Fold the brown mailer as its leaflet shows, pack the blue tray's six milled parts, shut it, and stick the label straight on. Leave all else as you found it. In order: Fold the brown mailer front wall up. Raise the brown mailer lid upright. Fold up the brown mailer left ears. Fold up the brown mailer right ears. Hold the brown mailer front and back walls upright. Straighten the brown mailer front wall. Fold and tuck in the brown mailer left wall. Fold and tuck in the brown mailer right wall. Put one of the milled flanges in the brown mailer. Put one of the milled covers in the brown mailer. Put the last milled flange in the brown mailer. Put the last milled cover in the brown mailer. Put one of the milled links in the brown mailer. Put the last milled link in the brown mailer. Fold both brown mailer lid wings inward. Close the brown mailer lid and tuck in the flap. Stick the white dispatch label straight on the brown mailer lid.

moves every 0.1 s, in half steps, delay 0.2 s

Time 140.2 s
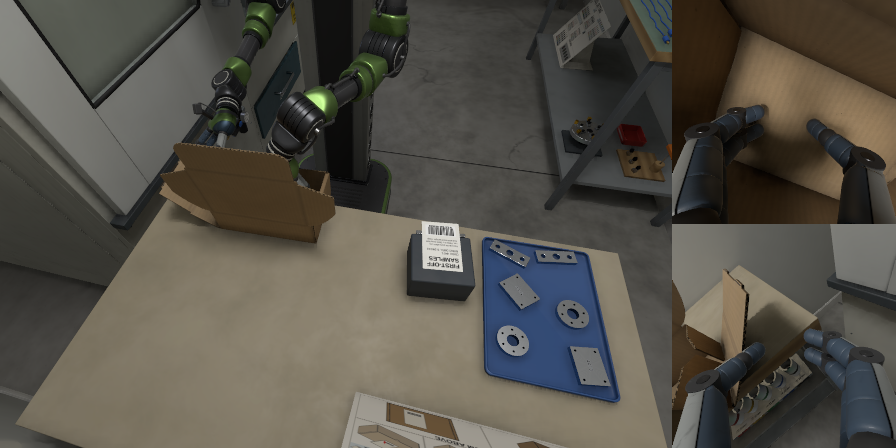C555 R405653411459548422433543561042t500471645i512530646m488530646e442608543 L463662375506598480401504489046t500534646i512471647m488470647e524614460

R548450475506464476500t500497501 Lt500490498i500506499m500507499
R552458473510460481500 Lt500490498i500505499m500509499
R554470468512458487500t500497501 Lt500495500i500502500m500507500
R551480467512460491500 Lt500499500i500498500m500505500
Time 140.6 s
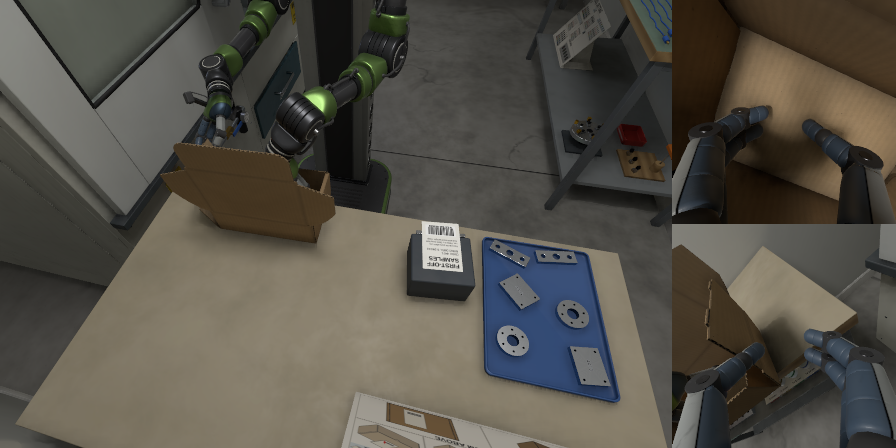C555 R413644407480553417430552550044t500469645i512530646m488530646e443608541 L463662375507598480401505489037t500527644i512476646m488470646e524614460

R537490475507472497500 Lt500502501m500503500
R519496488504486499500 Lt500503502i500496501m500502501
Rt500499500 Lt500504502i500497501
Lt500505502i500497501m500502501
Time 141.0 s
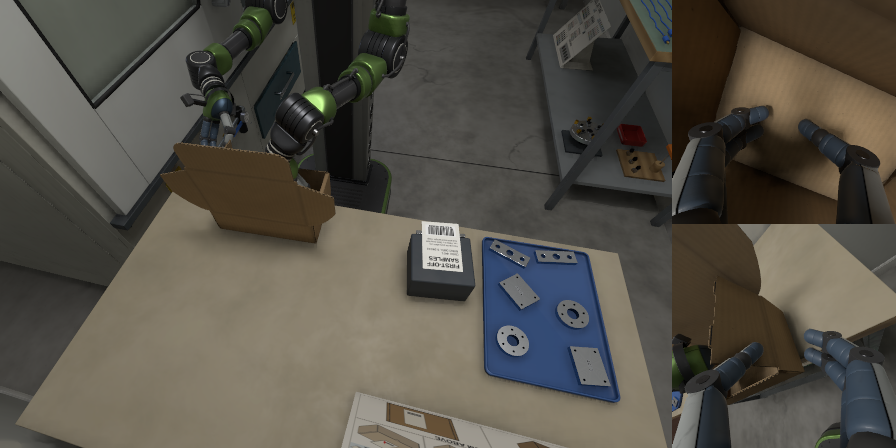C555 R421641402500558418424553537045t500468646i512530646m488530646e441611534 L463662375507598480401505490034t500524643i512475646m488470645e524614460

hold
R500500496500498500500 Li500498500m500501501
R503498480503488501500 Lt500506502
R504496460503476503500 Lm500500501
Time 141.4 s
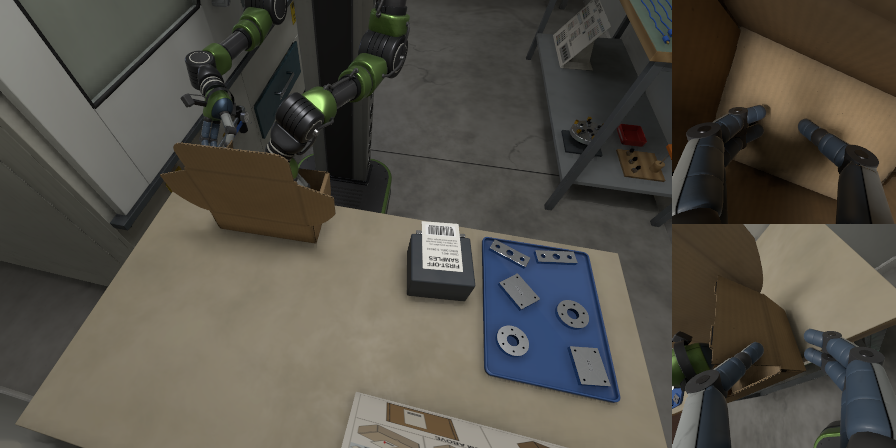C555 R422641402501558419423553537045t500468646i512530646m488530646e441612533 L463662375507598480401505490036t500524644i512472647m488470646e524614460

R503496447505468502500
R503496443505466502500 Lt500506501
R507502446505474502500
R514508447504482505500t500498500
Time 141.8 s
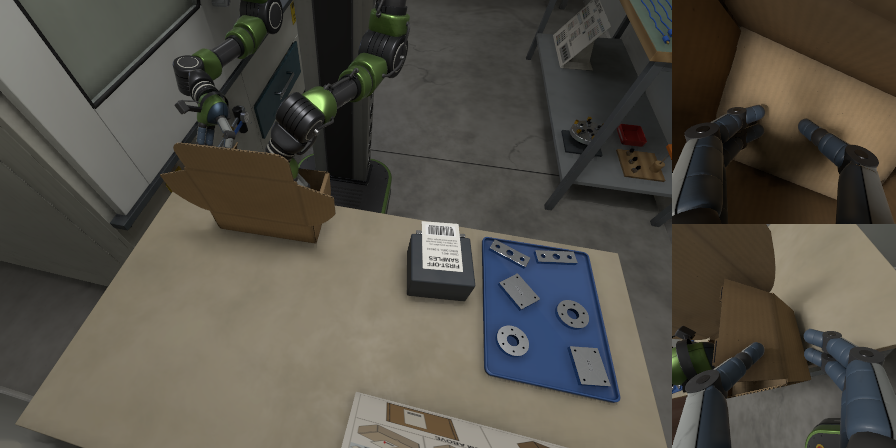C555 R422640394514560421418551524043t500470645i512530646m488530646e436615520 L463662375507598480401505490036t500524644i512471646m488471646e524614460

R519516450t500497500
R522520453501496504500
R523530461501498504500
R522536470503500507500
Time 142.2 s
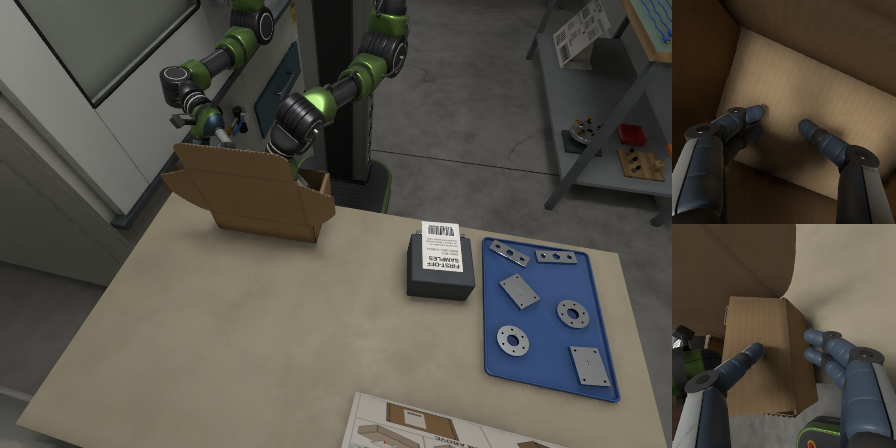C555 R425642385519561423415549518044t500469645i512530646m488530646e431616511 L463662375507598480401505490037t500524644i512471646m488471646e524614460

R519536482504500516500
R512528491505500524500
R507526497505500530500
R508528499507500534500t500503500i500498500m500498500
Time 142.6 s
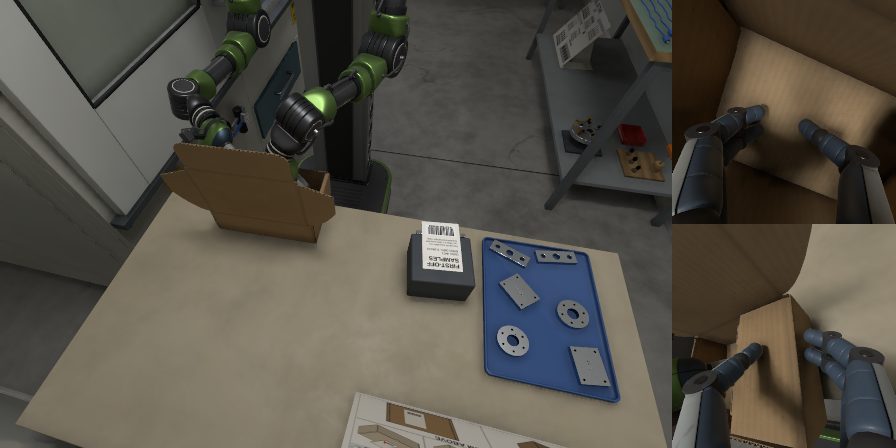C555 R428648381514564425411542519046t500467645i512530646m488530646e430617508 L463662375507598480401505490037t500525644i512471646m488471646e524614460

R508528499508500536500t500507499i500495499m500495499
R508526499508500536500t500505499i500496499m500496499
R508526499508500536500t500504499i500496499m500496499
R508528499507500534500t500502500i500498500
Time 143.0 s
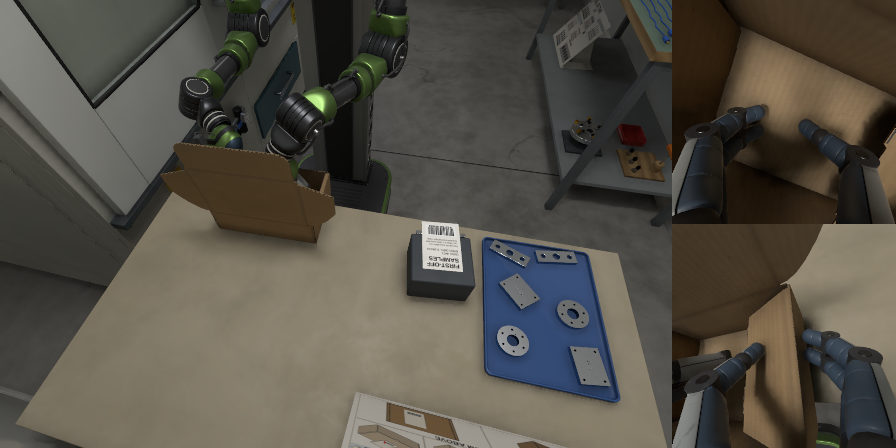C555 R429652380502569427405524520040t500471645i512527646m488528646e430617509 L463662375507598480401505490037t500525644i512471646m488471646e524614460

R504520500505500524500m500496500
Rt500500501m500497500
Ri500499500m500498500
Rt500498500m500499500
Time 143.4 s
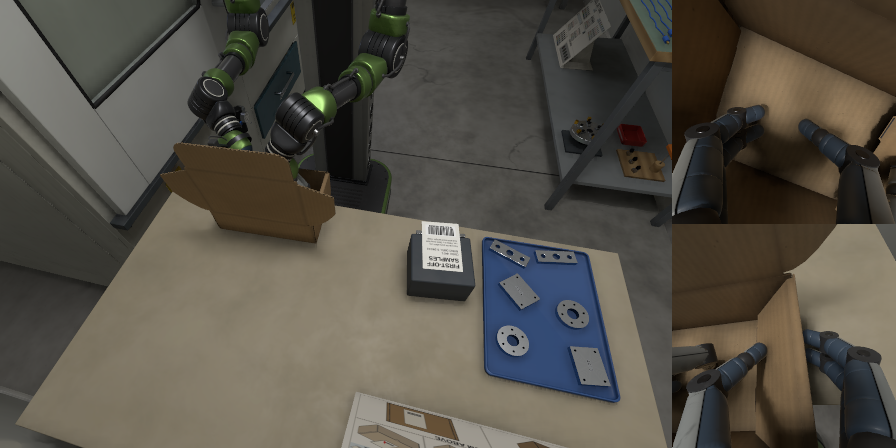C555 R429655380489570430402505521037t500473644i512527646m488527646e430617509 L463662375507598480401505490037t500525644i512471646m488471646e524614460

Rt500499500i500500501
Rt500501500i500498500m500497500
R498504501502500499500t500510498i500491498m500491498
R496506501t500511497m500490498
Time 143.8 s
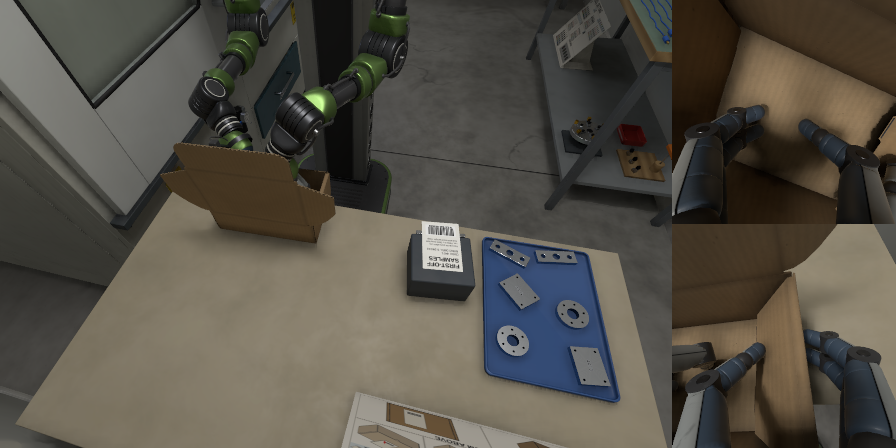C555 R429656380489570430402505521039t500471645i512527646m488528646e430617509 L463662375507598480401505490037t500525644i512471646m488471646e524614460

R492506501503500501500t500511497i500489497m500489498
R493506503503500501500t500510498i500489498m500488498
R493506503504500500500t500509498i500489497m500489497
R493506503504500500500t500510497i500489497m500489497
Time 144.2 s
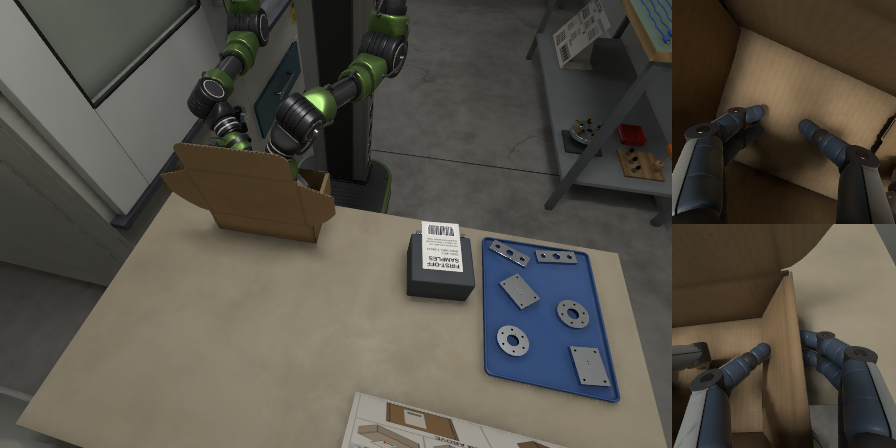C555 R428656381488571431402504521026t500479643i512521645m488522645e430617508 L463662375507598480401505490037t500525644i512471646m488471646e524614460

R493506503t500510497i500489497m500489497
R493506505503500501500t500510498i500490498m500490498
R493508505503500501500t500511497i500490498
R491508504t500514495i500490497m500490497
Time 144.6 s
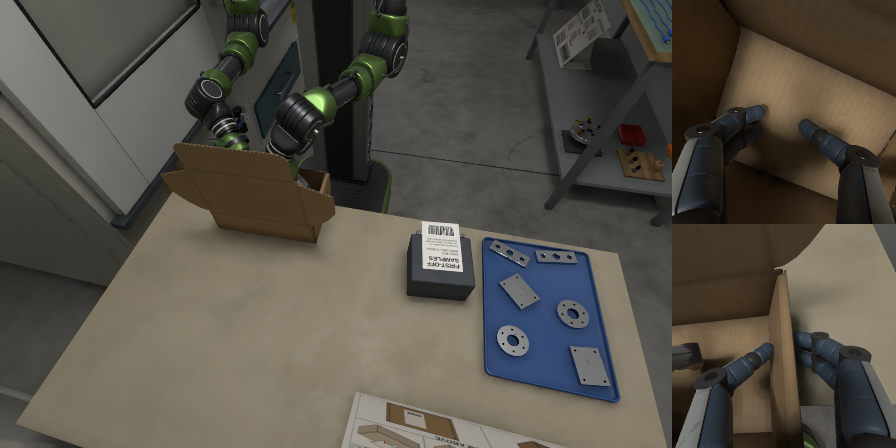C555 R427657381487572432402503521018t500481643i512516644m488516645e430617508 L463662375507598480401505490037t500525644i512471646m488471646e524614460

R491510504504500499500t500516494i500489496m500490497
R493508503m500490497
R493508503501500497500t500517494i500489496m500490497
R493506503500500496500
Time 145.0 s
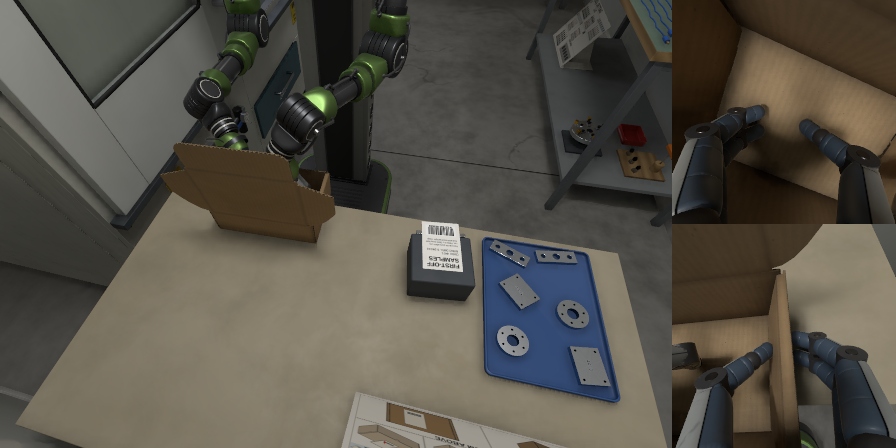C555 R426657381488573432402502520016t500481644i512514644m488515645e430617507 L463662375507598480401505490037t500525644i512471646m488471646e524614460

Rt500519493i500488496m500489496
R493506503500502496500
Rt500521491i500488495m500489495
hold
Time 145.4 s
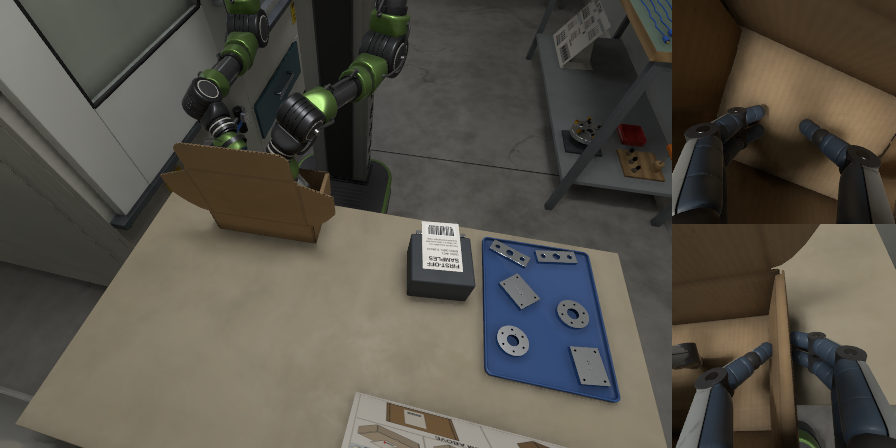C555 R426657381489573432402504520016t500481644i512514644m488514645e430617507 L463662375507598480401505490037t500525644i512471646m488471646e524614460

R494506502502500499500t500522490i500487494m500487495
hold
Rt500524490i500486494m500486495
R496504501
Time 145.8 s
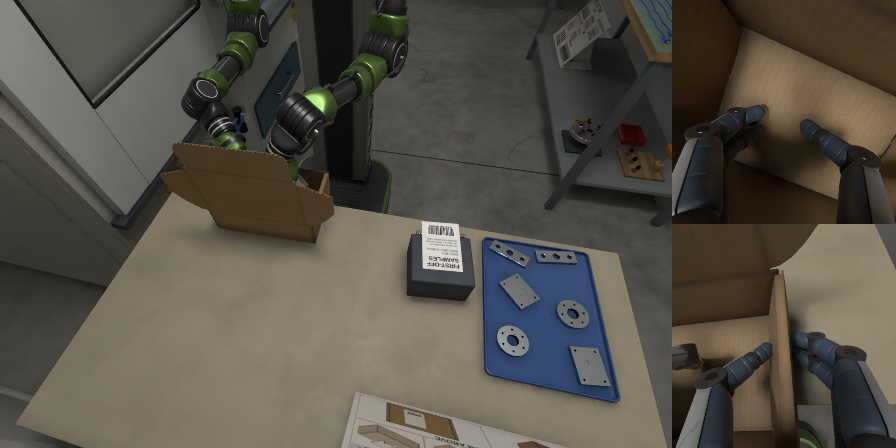C555 R426657381490573432402505520016t500481644i512513644m488514645e430617507 L463662375507598480401505490037t500526644i512471646m488472645e524614460

R496500501500500494500t500525488i500484493m500485493
R494494502498500490500
R494492502498500490500
hold
Rt500525488i500483493m500483493
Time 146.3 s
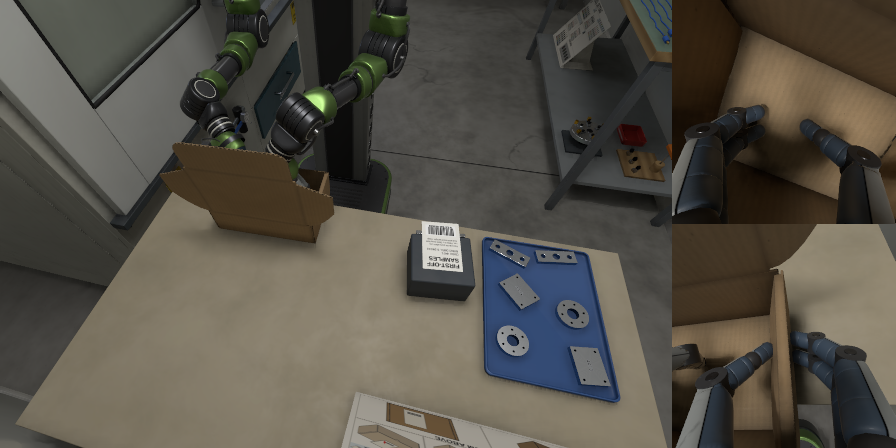C555 R426657381492573432402508520015t500481644i512513644m488514645e430617507 L463662375507598480401505490037t500526644i512471646m488472645e524614460

hold
Rt500520491i500483493m500483494
Rt500516493i500482492m500482493
Rt500515494i500484493m500483493
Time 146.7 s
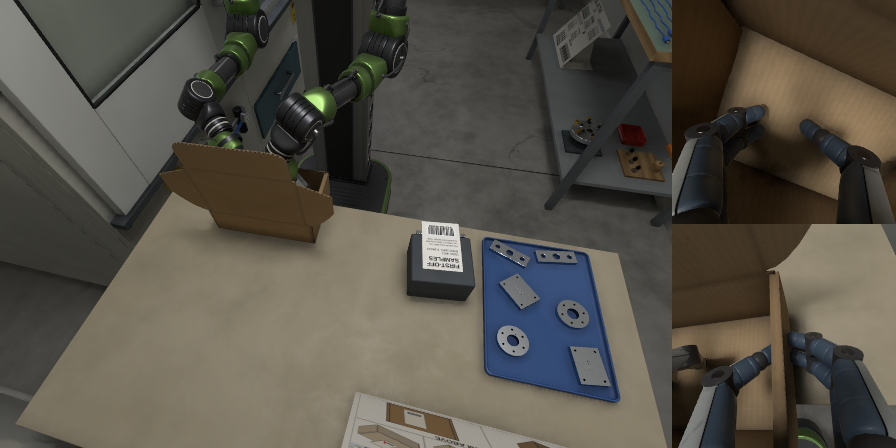C555 R425657381493573432403510520004t500490641i512510644m488512644e430617507 L462662375507598480401505490037t500526644i512471646m488472645e524614460

R503496501t500510496i500489495m500488495 L503512503t500502501i500505499m500504500
R503500501498500507500t500513494i500487494m500486494 L501494504t500493499i500512498m500511499
R501506502497502514500t500516492i500485492m500484492 L499474503500498500500t500482495i500519495m500519496
R501512504497502519500t500515493i500485493m500485493 L496452501500496500500t500475490i500522493m500523493
R500514506495502519500t500510496i500489495m500489496 L494434500t500479491i500519494m500519494
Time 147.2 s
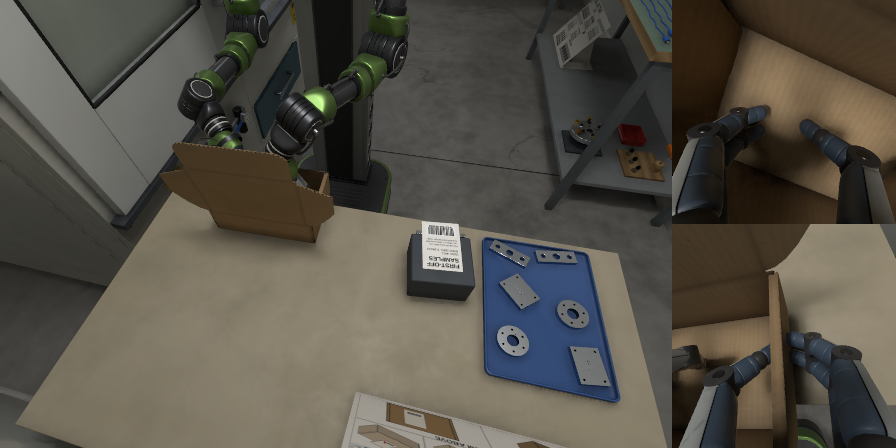C555 R425656381493573432403509520004t500489642i512510644m488511645e430617507 L463662376507598481401505490033t500525644i512476646m488474646e524614460

Rt500511495i500487494m500488495 L491422499498496501500t500510507i500493505m500494505
R500512506500500506500t500514493i500485492m500487494 L486412497499494503500t500512510i500493507m500493507
Rt500518491i500482491m500484493 L478410494497490510500t500509507i500495505m500496505
L481438495t500499502i500502501m500503501
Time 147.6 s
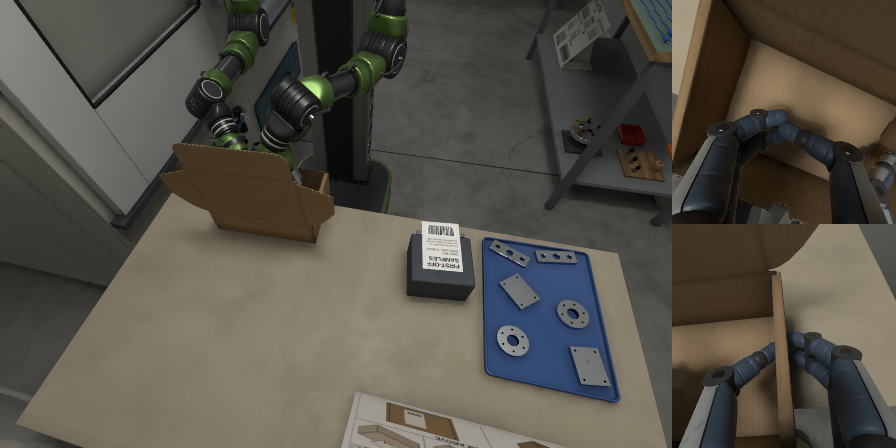C555 R425657381484569429402499521004t500489642i512510644m488510645e430616509 L461650375507598480401504487002t500510641i512490644m488490644e522613458

Rt500519491i500480490m500483492 L489470500498494505500t500496500i500505500m500505500
Lt500495500i500505500m500506500
L499498503t500495500i500505500m500505500
Lt500495500i500505500m500504500
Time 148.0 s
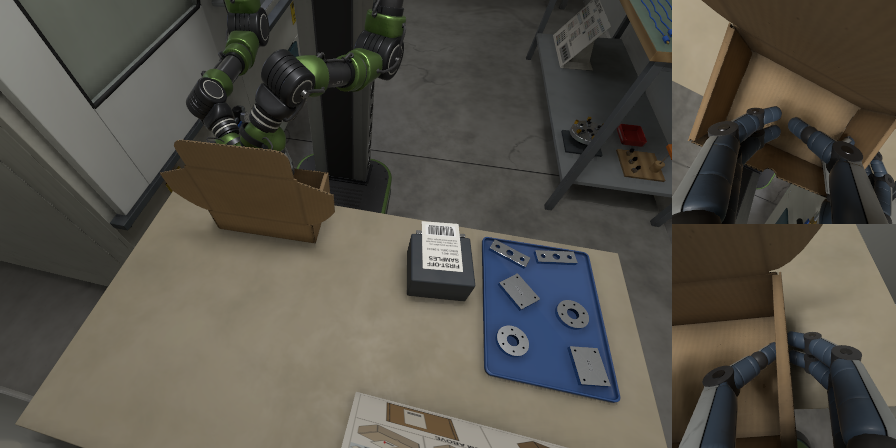C555 R425657381484569430402498521003t500489642i512510644m488510644e430617509 L458640374504598479401500483006t500513645i512489647m488490647e521613456

R501498502500500500500 Lt500498499i500502499m500503499
Lt500487494i500511495m500511495
Lt500478487i500518490m500519490
Lt500475484i500521489m500521488
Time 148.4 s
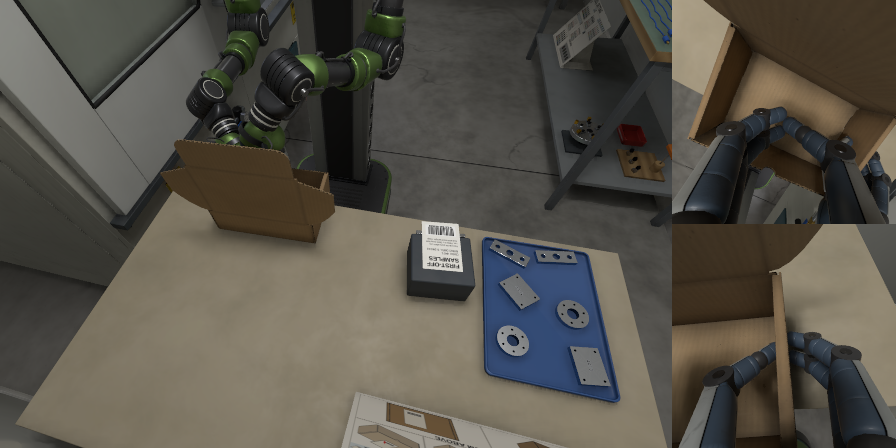C555 R425657381484569430402498521003t500489642i512510644m488510644e430617509 L458640375504598479402500482000t500507645i512495646m488496646e521613456

R501500502
Rt500518492i500481490m500484493 Lt500481487i500516491m500517490
R501506502t500512496i500485493m500489496 L498490501499498503500t500488492i500511494m500511494
R501512504t500511496i500486493 L489478500498494507500t500494496i500506497m500506497
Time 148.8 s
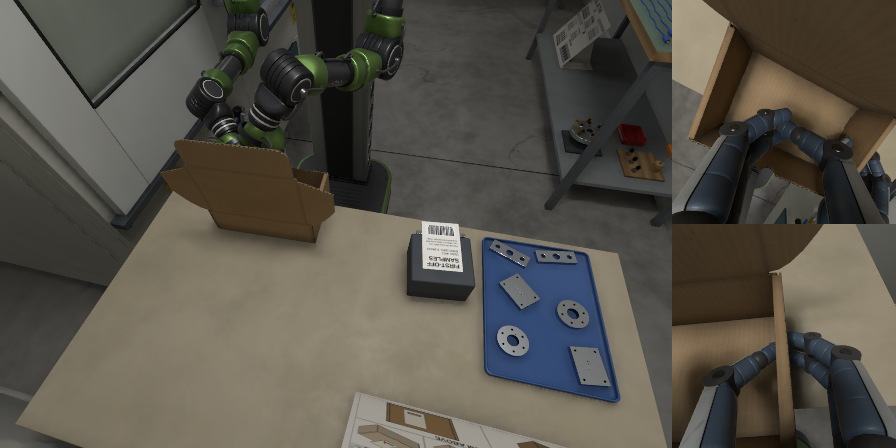C555 R425657381484569430402499521003t500489642i512510644m488510644e430617509 L458640375504598479402500482000t500500642i512500644m488500644e521613456

R502516506t500513494i500484492m500487494 L468468495497486519500t500500499i500501499m500501499
Rt500516493i500482491m500485494 L441464491493474531500t500505502i500496502m500497502
Rt500519491i500480489m500483492 L420472488491466542500m500497501
L409484488489464549500i500497501
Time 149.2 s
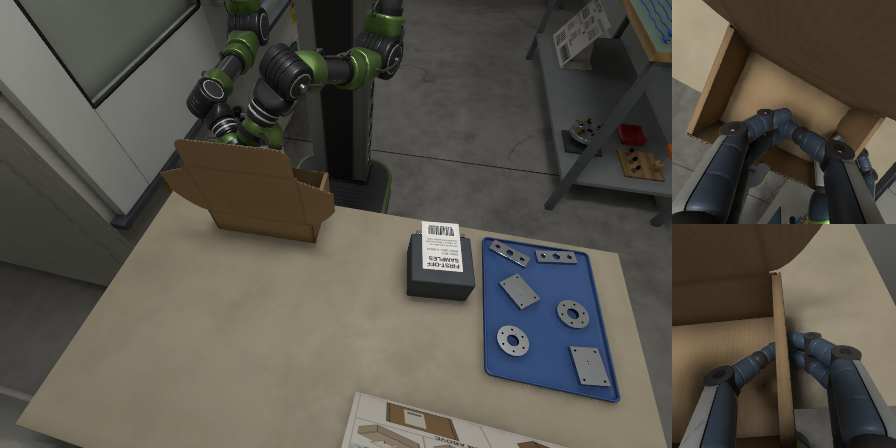C555 R425657381483568429402499522004t500489643i512510644m488510645e430616510 L454636374498598478403493477000t500503642i512499645m488499645e520612456

L406498490490468551500
L405506494491474549500
L415528497493482537500
L429552500495490521500
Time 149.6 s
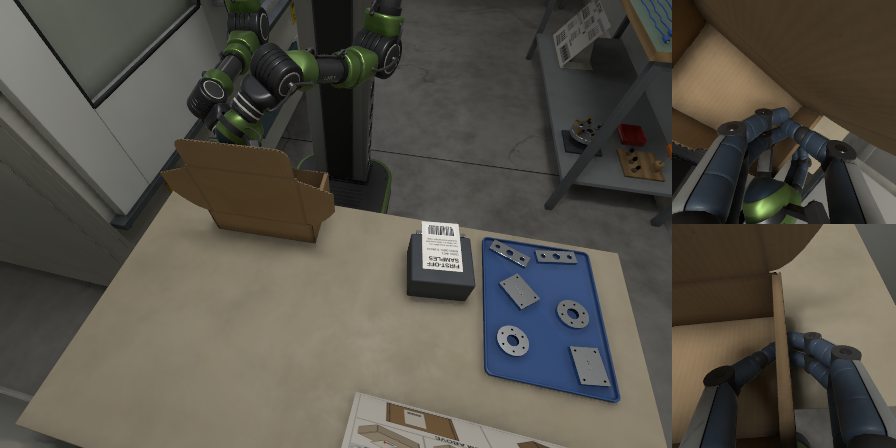C555 R425657381483568429402499522003t500489643i512510644m488510645e430616510 L438633372476592470416465458000t500505643i512496646m488498646e519613459

L455552501
L477532502
hold
hold
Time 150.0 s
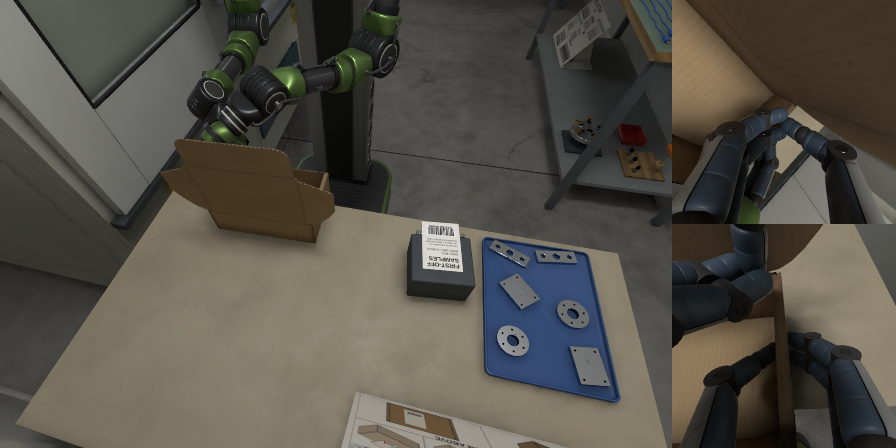C555 R425657381483568429402499522003t500489643i512510644m488510645e430616510 L426641372467588467424454454000t500506643i512495646m488497646e517613459

Li500501500
L502500499
L502506499
L502512499
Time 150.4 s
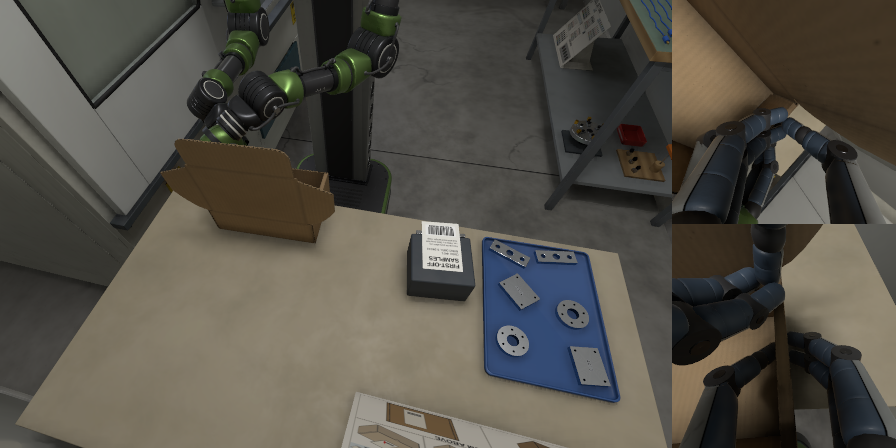C555 R425657381483568429402499522003t500489643i512510644m488510645e430616510 L425642372466588467424454454000t500506643i512496646m488497646e517613459

L500520500
R500518504t500518491i500479488 L501522502t500499500i500501500m500501500
L501518502
Lt500499500
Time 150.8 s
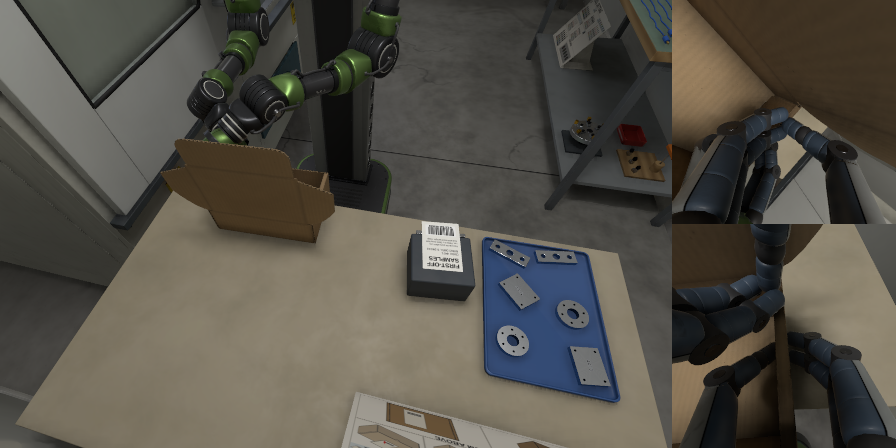C555 R425657381483568429402499522003t500489643i512510644m488510645e430616510 L425644372466588466424454454000t500506644i512496646m488498645e518613459

Lm500497502
L500512500i500501500
Lt500499499
Rt500517492i500480489 Li500501499m500496502
Rt500511496i500484492m500488495 L500516500
Rt500506499i500488494m500492497 L500524500t500499500
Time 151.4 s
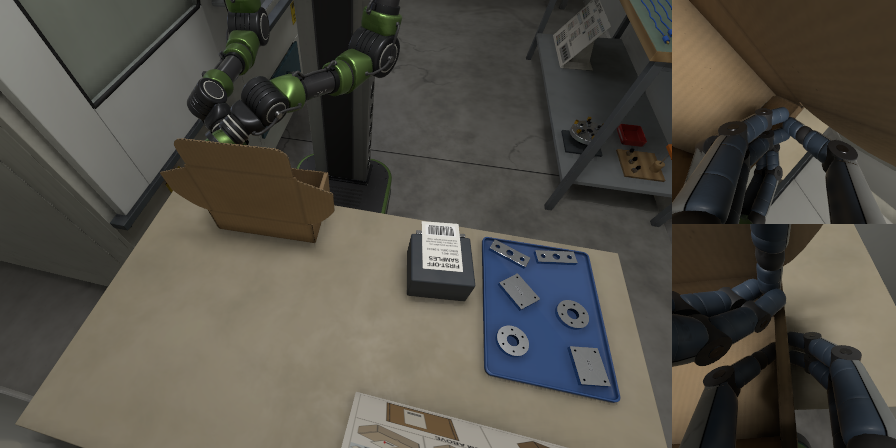C555 R425657381483568429402499522003t500489643i512510644m488510644e430616509 L426644372466588466424453455000t500508644i512497646m488501644e518613460

Rt500503500i500490495m500495498 L500530500
Rt500502500i500493497m500497499 L499536498m500494503
R503512503t500502499i500496498m500499500 L499534498i500501500m500493504
Rt500501500i500497500m500500501 L502534499t500495499i500502500m500495504
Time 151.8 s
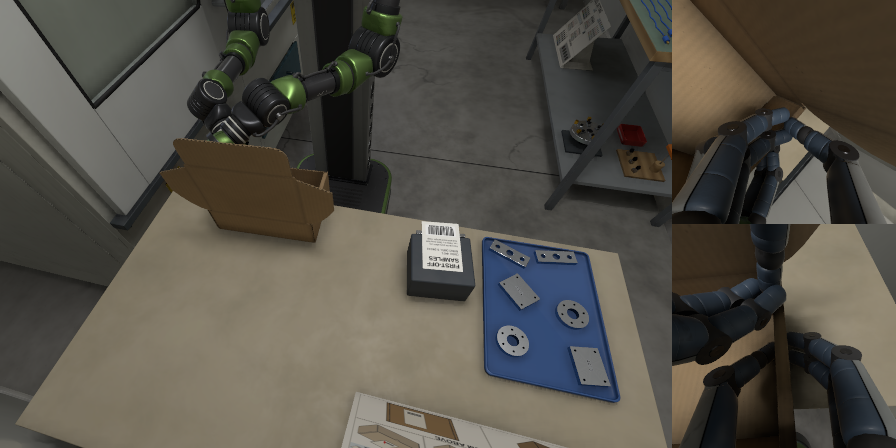C555 R424658381483568429402498522005t500487644i512509644m488509644e430616509 L425645372465587466425452455000t500509644i512497646m488503642e518613460

Ri500497500m500500501
Rt500499500i500497499 Lm500495504
Rt500501500i500495499m500498499 Li500501499
Ri500496499
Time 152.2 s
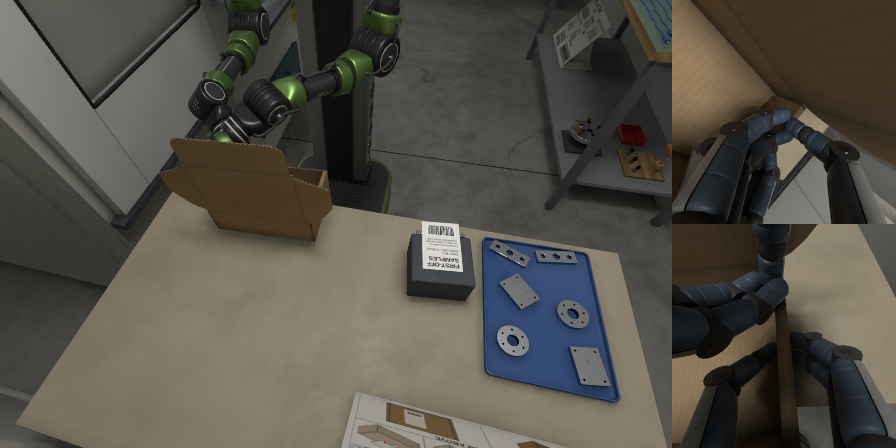C555 R425659382483569429402498522008t500487644i512511645m488511646e430616510 L425645372464587466425451455000t500509644i512498646m488504642e518613460

hold
Lt500494499m500495504
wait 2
Rm500499500 L501512497
L501484497m500495503
L501454497
Rm500498500 L502428499i500501500
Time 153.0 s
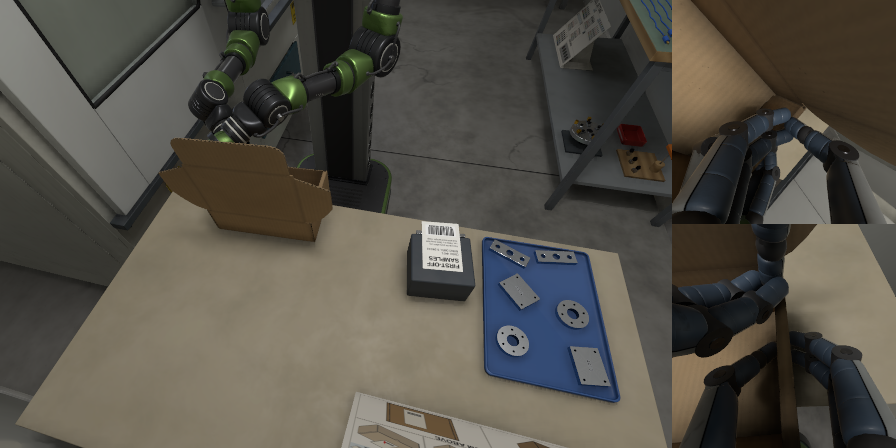C555 R425659382483569429402498521007t500487645i512511645m488511646e430617510 L426645372465587466425452455000t500509645i512498645m488504643e518613460

L505432502500500500500i500501500
L506460504
Rt500501500i500499500m500499500
hold
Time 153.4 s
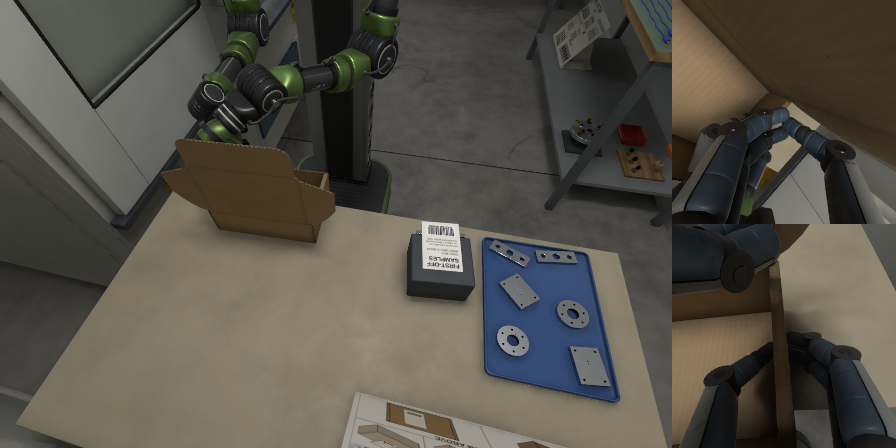C555 R425659381484569430402499521007t500486645i512510645m488511646e430617510 L426635371466588467424454454000t500506645i512497646m488499645e517613459

Ri500498500
L503498501t500498499i500501499m500499500
Rt500507497i500493498m500495498 L531488507499500498500
R501498502t500514493i500488495m500489495 L575476516499500496500
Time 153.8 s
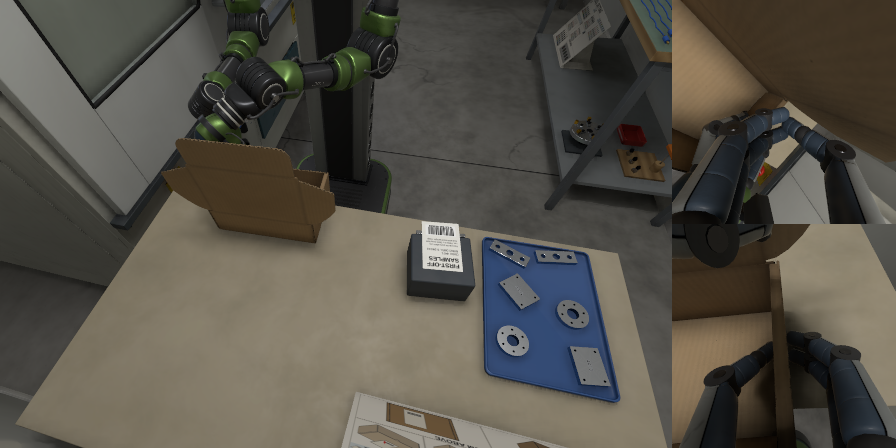C555 R425659381484569430402499521007t500486645i512510646m488511646e430616510 L426634371466588467424454454000t500506645i512497646m488499645e517612459

R505496496t500519491i500486493m500486494 L609470526497504493500i500501500
R508496488i500486493 L623470533494510490500
R515496479t500517492 L625476543492516484500
R520498469500502500500 L621482551490522480500
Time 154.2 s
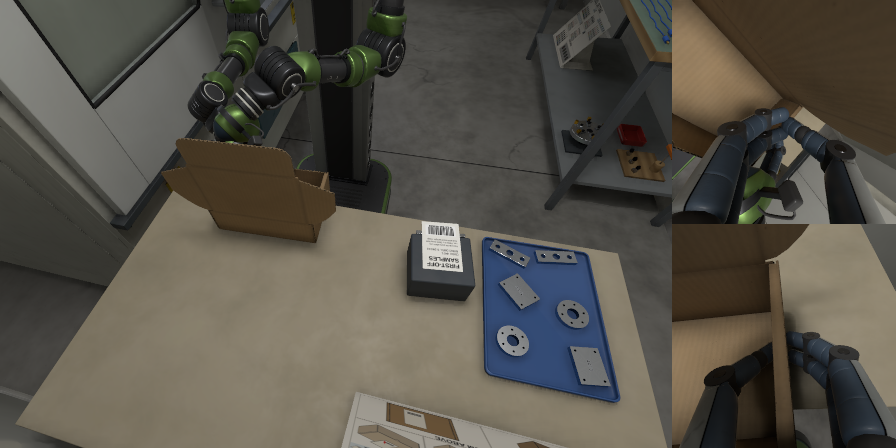C555 R425659381484569430402499521004t500488644i512509645m488509646e430617510 L439630374468589466422455456000t500506644i512496646m488498645e523614463

R523500461m500487494 L622488549487526477500
R527500455500502500500 L625492539485528474500t500499500m500500501
R530500451500502500500 L628498525484528470500
R532500451500504500500 L629500511483528468500
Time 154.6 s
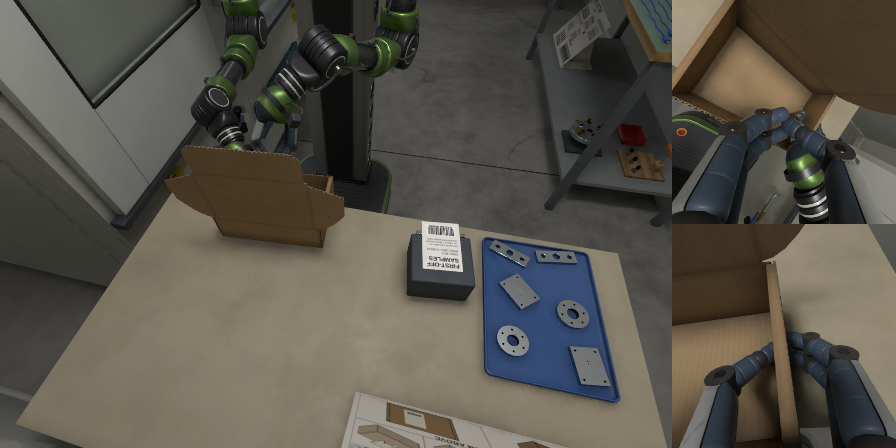C555 R429659374483569430403498522004t500488644i512509645m488509646e429617503 L464627383475589463411464473000t500506645i512497646m488498645e535617477

R530500451 L632502502483528468500
R529500454 L632504497482530471500t500498499
R526498457500502500500 L631502495480532471500
R523498461 L632502497480534471500
